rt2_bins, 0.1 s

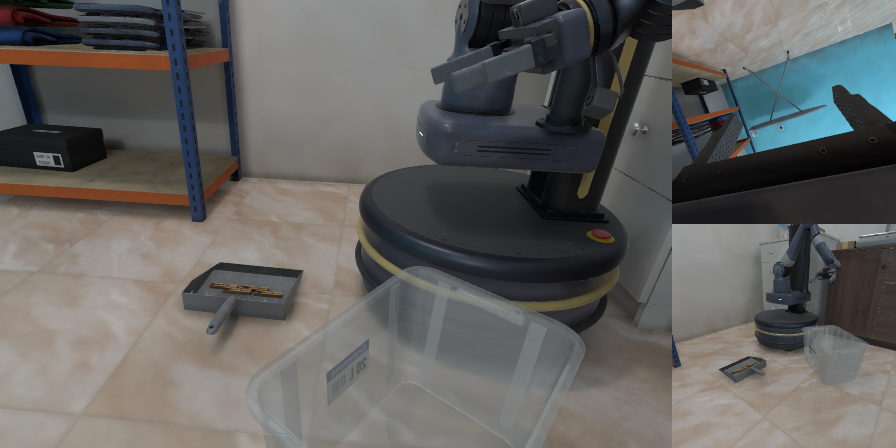R 193 414 563, 92 5 -38, -4 100 5, 110. Camera 284 902 608, 6 -90 -44, -100 -9 3

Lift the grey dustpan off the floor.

0 141 123 117 120 138 116 0
